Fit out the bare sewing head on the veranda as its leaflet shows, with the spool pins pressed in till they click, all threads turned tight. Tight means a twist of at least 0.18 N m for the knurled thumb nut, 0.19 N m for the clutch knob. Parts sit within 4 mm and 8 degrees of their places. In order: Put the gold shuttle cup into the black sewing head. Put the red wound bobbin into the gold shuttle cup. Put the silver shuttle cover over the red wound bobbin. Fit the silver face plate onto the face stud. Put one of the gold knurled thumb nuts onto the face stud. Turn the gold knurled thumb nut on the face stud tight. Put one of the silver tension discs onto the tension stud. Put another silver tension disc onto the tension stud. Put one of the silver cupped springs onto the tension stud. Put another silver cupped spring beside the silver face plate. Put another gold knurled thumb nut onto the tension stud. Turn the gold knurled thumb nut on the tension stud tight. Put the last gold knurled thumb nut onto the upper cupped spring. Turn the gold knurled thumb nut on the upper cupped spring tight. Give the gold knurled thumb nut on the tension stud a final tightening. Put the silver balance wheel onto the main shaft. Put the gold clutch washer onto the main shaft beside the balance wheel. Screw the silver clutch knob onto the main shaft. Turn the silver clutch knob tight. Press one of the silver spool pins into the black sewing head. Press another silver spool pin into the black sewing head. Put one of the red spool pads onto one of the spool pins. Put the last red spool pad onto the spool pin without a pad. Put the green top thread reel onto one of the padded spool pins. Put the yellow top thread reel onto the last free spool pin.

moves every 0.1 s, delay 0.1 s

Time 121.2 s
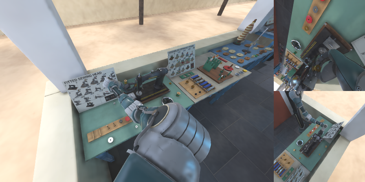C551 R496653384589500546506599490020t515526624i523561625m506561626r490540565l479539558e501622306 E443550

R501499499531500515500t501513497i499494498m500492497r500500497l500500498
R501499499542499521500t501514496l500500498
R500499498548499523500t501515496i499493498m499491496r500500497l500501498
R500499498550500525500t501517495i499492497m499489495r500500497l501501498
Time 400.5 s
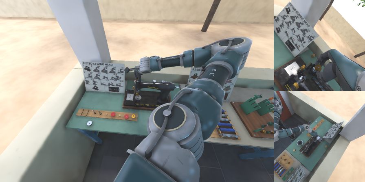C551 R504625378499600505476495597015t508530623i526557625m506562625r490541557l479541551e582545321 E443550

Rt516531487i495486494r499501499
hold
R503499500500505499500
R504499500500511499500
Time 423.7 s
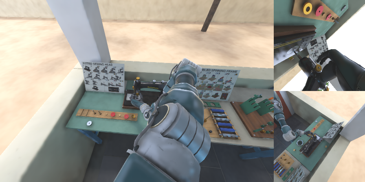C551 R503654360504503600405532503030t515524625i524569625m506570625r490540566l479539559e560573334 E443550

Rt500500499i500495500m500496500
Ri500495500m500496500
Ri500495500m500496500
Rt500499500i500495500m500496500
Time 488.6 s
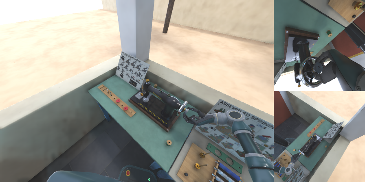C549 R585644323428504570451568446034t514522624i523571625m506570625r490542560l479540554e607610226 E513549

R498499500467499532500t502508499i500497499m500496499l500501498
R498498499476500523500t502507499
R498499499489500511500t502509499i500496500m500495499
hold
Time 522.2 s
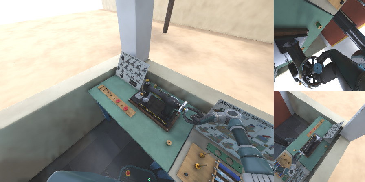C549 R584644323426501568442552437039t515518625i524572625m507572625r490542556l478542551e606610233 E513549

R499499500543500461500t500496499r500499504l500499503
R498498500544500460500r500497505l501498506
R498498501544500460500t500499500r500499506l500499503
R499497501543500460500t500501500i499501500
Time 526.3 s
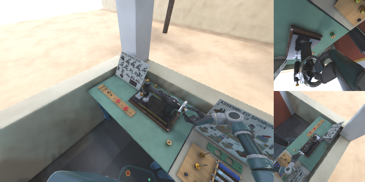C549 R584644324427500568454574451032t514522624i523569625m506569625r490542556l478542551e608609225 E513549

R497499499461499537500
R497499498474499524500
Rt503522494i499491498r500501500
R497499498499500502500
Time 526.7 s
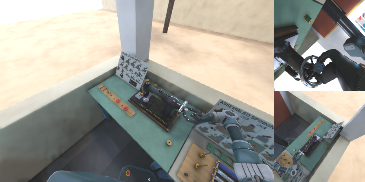C549 R583644323426500567433510426032t514522624i523569625m506570625r490542556l478542551e602611241 E513549

hold
hold
R498499498502500498500t502517496i499493498m500493498
R498499497504500495500t501507499i500497499m500497499
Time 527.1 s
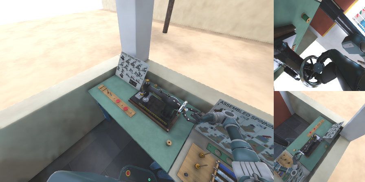C549 R583644324426500567433509426032t514522624i524569625m506570625r490543556l478542551e602611241 E513549

R498499497511500489500t500499500i500501500m500501500
R499500497519500482500t499499500i500501500e511495482
R499500498530500472500t499499500i500502500m500503500
R499500499538500465500t499499500i500502500m500503500
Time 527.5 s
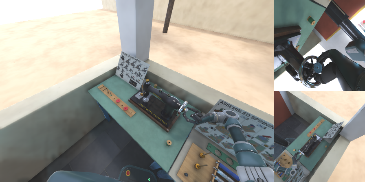C549 R584644323426500568437535431036t515519624i524571625m506571625r490543556l478542551e606609233 E513549

R499499499542500461500t499496500i500506500m500506500r500499501l500500501
R499499499543500460500t500496499i500506500m500505500r500498503l500499503
R499498500543500460500t500497500r500497505l501497504
R499498500543500460500t501500500m500502500r500498506l500499504
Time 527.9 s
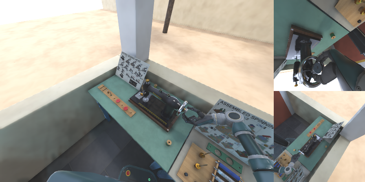C549 R584644323426500568467587464045t514516624i524576625m506576625r490542557l478541552e610607219 E513549

R499498500543500460500r500500504l500499502
R499498499543500460500r500500504l500500502
R499498499542501461500r500500502
R499498499540501463500r500500502l501500502
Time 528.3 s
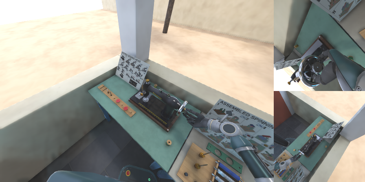C549 R584644324426500567526592530047t515516624i524577625m506578625r490540564l478539556e605610200 E513549

R499498500535501467500r500500502
R499499500530501472500l500500502e452536489
R499499500527501475500l500500502e433546498
R498500499521501481500e436540505
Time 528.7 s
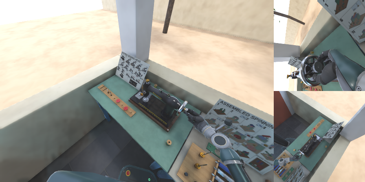C549 R584644324426500567559549565047t515516624i524577625m506578625r490540566l479539558e585625195 E513549

R498500499511501490500
hold
hold
hold
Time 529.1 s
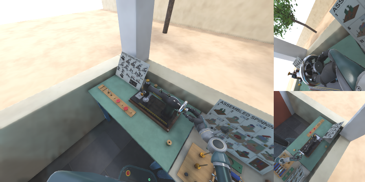C549 R584644324426500568564531570047t515516624i524577625m506578625r490540566l479539559e577630196 E513549

hold
Rt500503500i500498500m500498500
Rt500505500i500496500m500496500
Rt500505500i500496500m500496500
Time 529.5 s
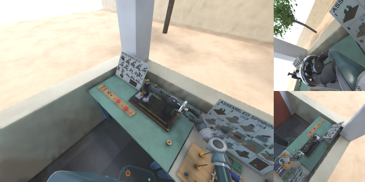C549 R584644324427500568564532570045t515517624i524576625m506577625r490540566l479539559e577630196 E513549

Rt500504500i500496500m500496500
Rt500504500i500496500m500496500
Rt500504500i500501500m500496500
Rt500504500m500501500
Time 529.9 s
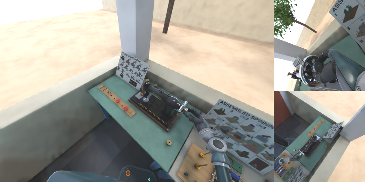C549 R584644324427500568564532570036t515522624i524573625m506573625r490540566l479539559e576630196 E513549

Ri499497500m500499500
Rt501511497i499493499m500494498r500500497l500500498
Rt501513497i499491499m500491498l501500497
R498499500498500501500t501513497r500500497
R498499500490500509500t501515497i499491499m499491498r500500497l501501498e530483495
R498499500481500518500t502515496i499491498r500500497l500500498
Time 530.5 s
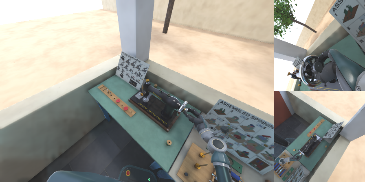C549 R584644324427500568564533569033t515524624i524572625m507572625r490540563l479539557e577630196 E513549

R498499500475500523500t502517496m500491497r500500497l500500498
R498499500472500526500r500500497l500500498e549465508
R498499499470500528500t502518495i499491498m500491497l500501498
R498500500466500532500r500501497l500501498
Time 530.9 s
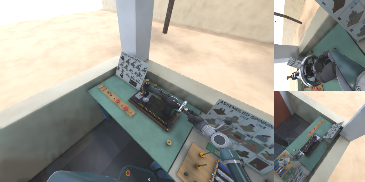C549 R584644324427500568549570553032t515524624i524572625m507571625r490540560l479540554e597617196 E513549

R498500500462500536500t502519495l500501498
R498500499459500538500t502520494i498490498m499491497
R498500499458499539500t502521494r499501499l500501499
R498500499458499539500
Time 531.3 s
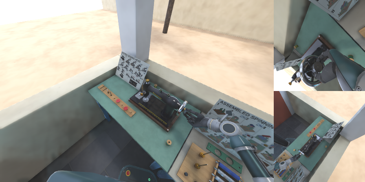C549 R584644324427500568505600506032t515523624i524571625m506570625r491541557l478541552e608609207 E513549

R498500499459499539500t502522494r499501499
R498500499459500539500
R497501499459500539500
R497500499459499539500
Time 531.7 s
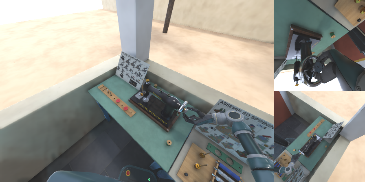C549 R584644324427500568449567445032t515523624i523571625m506570625r490542556l478542551e607609229 E513549

R497500498461499537500
R496500498474499525500
R496500498489500511500
hold
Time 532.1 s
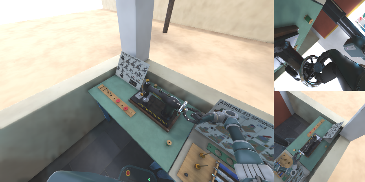C549 R583643323426500567433511426032t514523624i523570625m506570625r490542556l478542551e602610240 E513549

hold
R497500498502500499500t502518496i499493499m500494499r500501499
R498500497505500496500t501507499i500497500m500498500r500501500
R498500497511500490500t500499500i500501500m500501500r500499500
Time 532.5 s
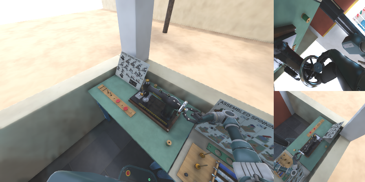C549 R583643324426500567433511427032t515523624i523571625m506570625r490542556l478542551e603610240 E513549

R498500498518500483500t499499500r500499500
R498500499525500477500t499500500i500502500m500503500
R498500499530500473500t499499500i500503500m500503500
R498500499532500471500t499496499i500506500m500506500r500500501l500500501
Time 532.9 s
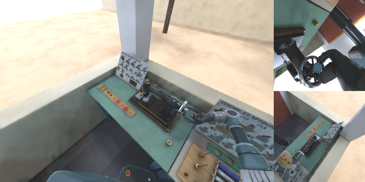C549 R584644323426501567441547435038t515519625i524572625m505571625r490541556l478542551e607609231 E513549

R498499500532500470500t499496499r500499502l501498503
R498499501532500470500r500499506l501497504
R498499501530500473500t500499500m501502500r500499504l501498505
R498499500519500483500r500500503l500499504
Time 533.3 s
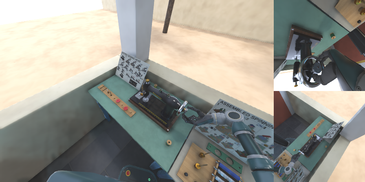C549 R583644324426501567466586462047t514515624i524577625m506577625r490540559l479540554e609608220 E513549

Rr500500502l500500503
R499499500501501499500r500500502
Rr500500502l501500502
R499499499500500500500r500500502
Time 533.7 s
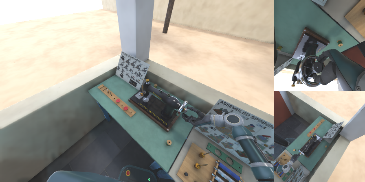C549 R583644324426500568480595478047t515515624i524577625m506578625r490540563l478539558e609608215 E513549

Rt500503500i500497500m500498500r500500503l500500501
Rt500505500i500495500m500496500r500500502
R499500499i500495500
Rt500504500i500495500m500496500
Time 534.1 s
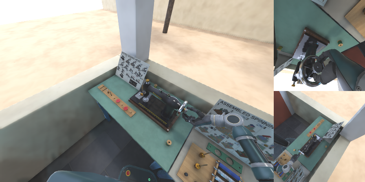C549 R584644324426500567480595478040t515519624i523573625m506574625r490540566l478539560e609608215 E513549

Rt500504500i500495500m500496500
Ri500495500m500496500
Rt500499500i500500499m500496500
Rm500496500
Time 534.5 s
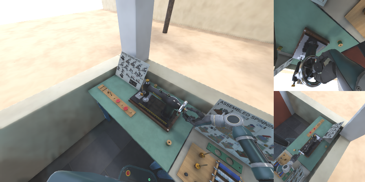C549 R584644324426500567480595478035t515520624i524571626m506570625r490540566l478539560e609608215 E513549

Ri500501500m500499500
Rt501509499i500495500m500498499r500500499
Rt501515497i499491499m500495498r500500497l501500497
Rt501510499i499494499m500496499
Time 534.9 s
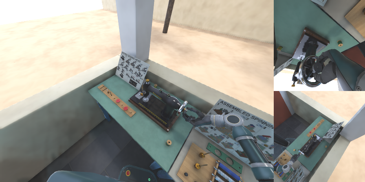C549 R584644324426500567480595478033t515522624i524570625m506569625r490540565l479539559e609608215 E513549

R499499499498500501500t501511498i499493499m500495499r500500497l501501497
R499499499489500510500t501513497i499492498m499494498r500500497l501501497
R499499499479500520500t501515497
R498500500472500526500t502516497i499490498m500492498r500500497l500500498
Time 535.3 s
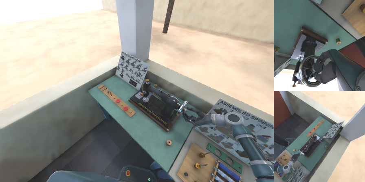C549 R584644324426500568467587464032t514522624i524570625m506569625r490540561l479540555e609608220 E513549

R498500499470500528500r500501497l500500498
R498499499470500528500t504518496m500492498l500500498
R498499499470500528500t505521495i498490497m499491497r500501498l500501498
R498500499470500528500t505523494i498489497r500501498
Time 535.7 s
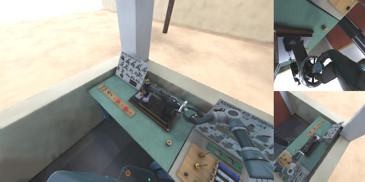C549 R583644324426500568440545434032t513522624i524569626m506568625r490541558l479540553e606610233 E513549

R498500499472500526500l500501499
R498500499482500517500r499501499l500501499
hold
hold
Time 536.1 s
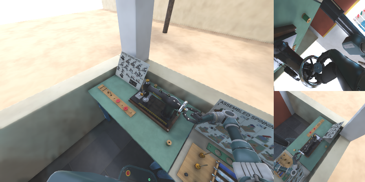C549 R583644324426500567433510426031t512522624i524569625m506568625r490542557l478541551e602611241 E513549

Rr500501499
Rt505517496i499492498m500493497
R499500498501500499500t502506499i500497499m500498499
R499500498504500496500t500499500i500501500m500501500r500499500
R499500498511500490500t500499500i500502500m500501500
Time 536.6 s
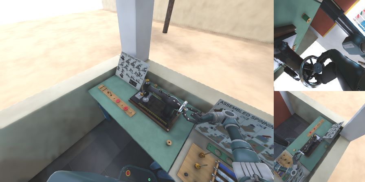C549 R583644324426500567433513427034t512520624i524569625m506568625r490542556l478542551e603611240 E513549

R500500498518500483500t500499500i500502500m500502500
R500499499529500473500t500499500i500503500m500503500
R499499499538500464500t500496500i500506500m500507500r500500502l500499501
R498498498542500460500t501495500i500506500m500508500r500499504e515491454
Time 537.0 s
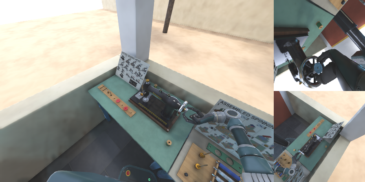C549 R584644324426500567443553437039t513518624i524572625m506571625r490542556l478542551e605610233 E513549

R499498498543500460500t502497500m500506500r500499503l501498505
R499499499543500460500t502500500m501502500r500499506l501499504
R499499500543500460500
R499498500543500460500r500500504l500500502
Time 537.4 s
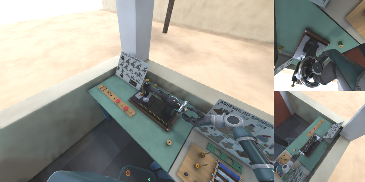C549 R584644324426500567496600495047t514515624i524577625m506578625r490540563l479540556e609607210 E513549

R499498500543501461500r500500502
R498499500540501463500r500500502l500500502
R498499500537501466500
R499500500527501475500l500500502
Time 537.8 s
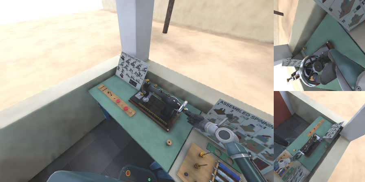C549 R584643324426500567544575549047t515516624i524577625m507578625r490540565l478540558e601614198 E513549

R500501499513501487500
R500500499504501496500
R499500500
hold
